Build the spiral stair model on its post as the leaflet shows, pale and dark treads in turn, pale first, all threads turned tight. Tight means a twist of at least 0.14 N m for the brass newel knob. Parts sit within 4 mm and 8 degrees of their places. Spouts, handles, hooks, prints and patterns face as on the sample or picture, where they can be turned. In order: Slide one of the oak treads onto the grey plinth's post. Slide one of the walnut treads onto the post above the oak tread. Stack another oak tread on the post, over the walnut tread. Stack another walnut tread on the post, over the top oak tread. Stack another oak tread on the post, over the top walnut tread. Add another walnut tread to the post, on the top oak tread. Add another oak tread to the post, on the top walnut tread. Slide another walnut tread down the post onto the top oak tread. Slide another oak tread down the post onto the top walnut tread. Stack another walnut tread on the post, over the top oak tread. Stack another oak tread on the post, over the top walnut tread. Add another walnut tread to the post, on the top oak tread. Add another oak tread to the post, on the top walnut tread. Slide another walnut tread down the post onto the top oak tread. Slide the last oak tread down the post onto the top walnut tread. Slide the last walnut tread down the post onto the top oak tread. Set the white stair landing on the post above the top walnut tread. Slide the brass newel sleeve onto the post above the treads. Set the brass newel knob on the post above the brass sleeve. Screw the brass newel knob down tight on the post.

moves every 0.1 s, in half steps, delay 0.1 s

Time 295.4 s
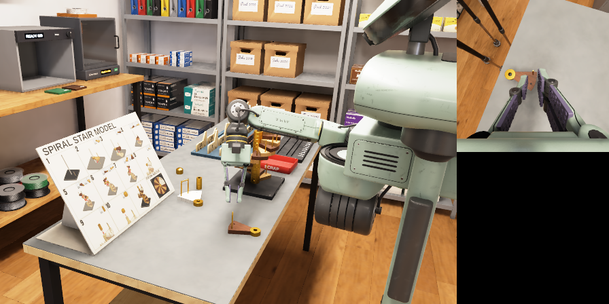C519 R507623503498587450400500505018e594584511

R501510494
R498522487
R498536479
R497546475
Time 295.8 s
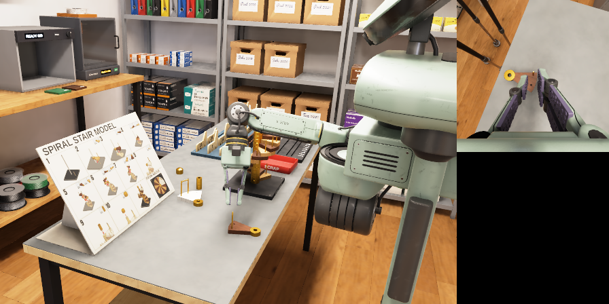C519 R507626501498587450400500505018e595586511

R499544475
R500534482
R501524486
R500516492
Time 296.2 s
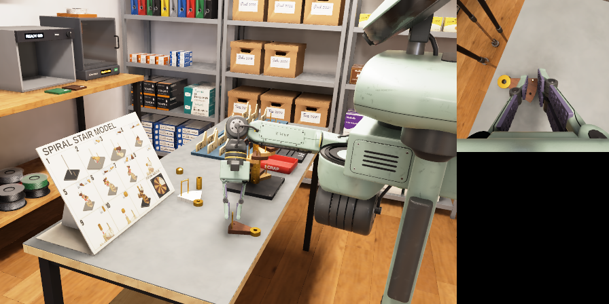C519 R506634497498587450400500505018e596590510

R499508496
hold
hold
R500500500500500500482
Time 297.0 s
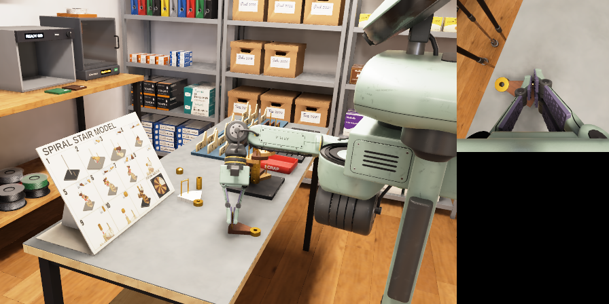C519 R506637496498587450400500505003e596591510

hold
hold
hold
R500486500
R500474500
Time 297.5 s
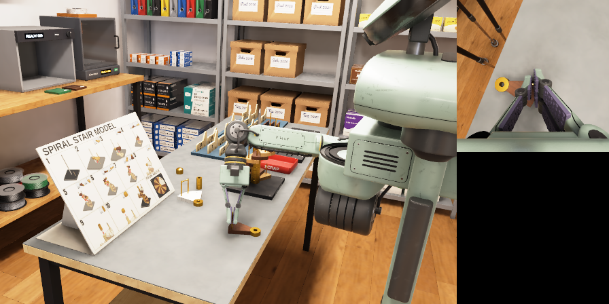C519 R506636496498586450400500505003e596591510

R502472502500508500500
R505470507500520500500
R511460518500528500500
R518452530500534500500
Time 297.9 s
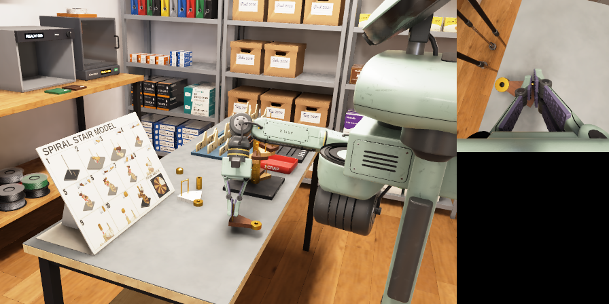C519 R507629498491587451402500517003e600587508

R526440546500536500500
R531432557500536500500
R535428562498536500500e535460476
R534426566498536500500e531454476
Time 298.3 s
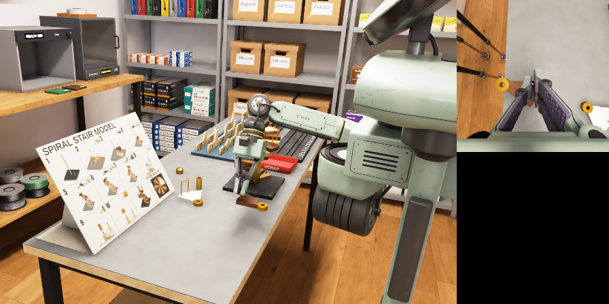C519 R514614509478586455410500544003e609580503

R531428567500534500500
R533428572500536498500
R531432569500536500500
R527436567500536500500
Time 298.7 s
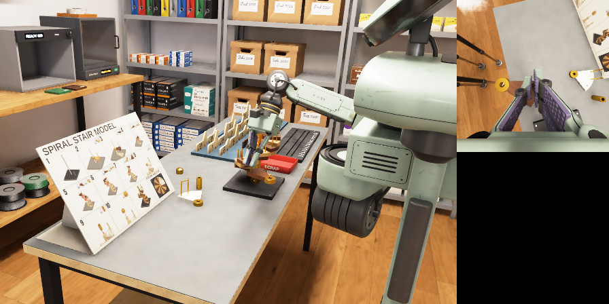C519 R521599524467586462425500566003e613572499

R526438566500536500500
R525438568500536498500
R526442566500536498500
R524446564502538500500e498458489
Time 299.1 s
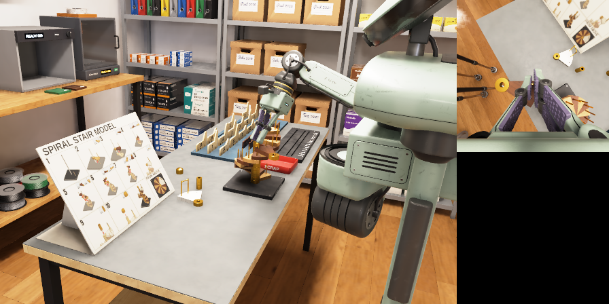C519 R527585539458586472446501584003e613564497

R524450564502538500500
R522452564500536500500
R522454565500536500500
R522456565500536500500
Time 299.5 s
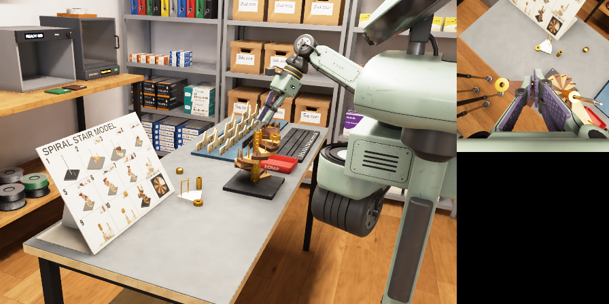C519 R532575553452586485471501596003e611557496

R523456570502538500500
R521460569502536500500
R518462573500536500500
R518464575500536498500e460486518
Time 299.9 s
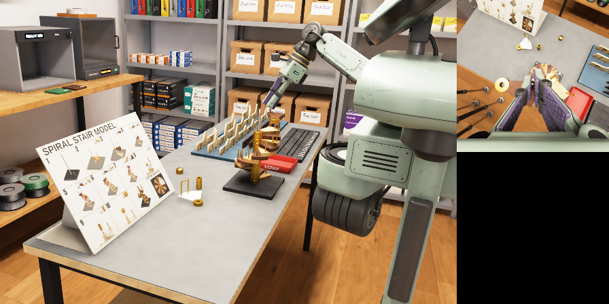C519 R537566568449586498498501600003e606551497

R511470576500536498500e455496522
R507476575500536500500e450500527
R501482566502530500500e453500523
R497488555502524500500e455498520
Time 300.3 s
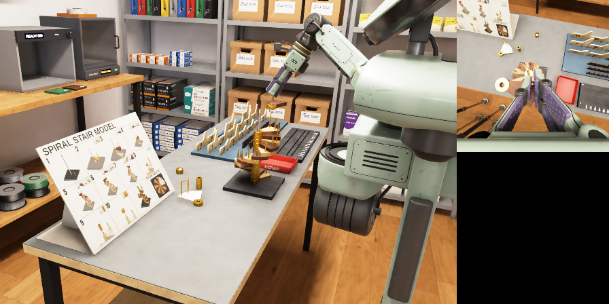C519 R539560584451586511522501597003e595551502

R495492538502516498500e464500515
R495496524500510498500e473502511
R496500511
hold
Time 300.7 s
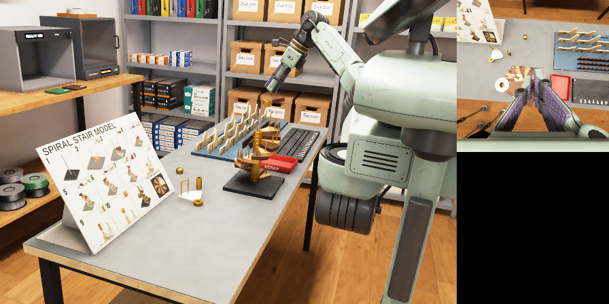C519 R538559590452587515531500595003e589550505

hold
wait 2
R495504505
R487510512500502502500
R480516520500504502500
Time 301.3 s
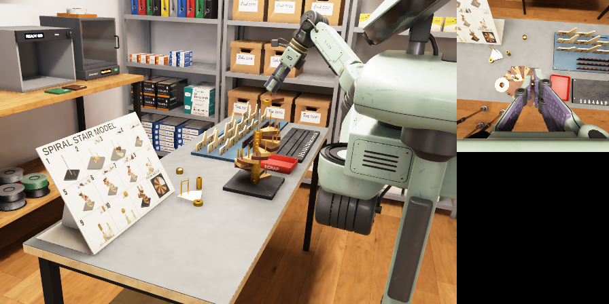C519 R537560590452587515531500595003e588551505

R479520522500504500500
R485524515
R493524505
R500522502
